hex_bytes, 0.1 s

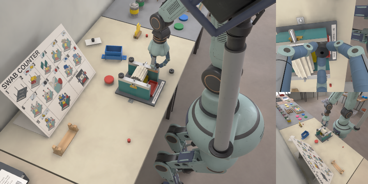R 107 885 904, 0 100 0, 52 0 -86, 20, tips 0 -17 145, 15 9 145, -17 9 146. Base. Camera 1013, 2 77 64, 100 -2 0

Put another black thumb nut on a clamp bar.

800801815800800800F757F37F980680080080080F803802800800800
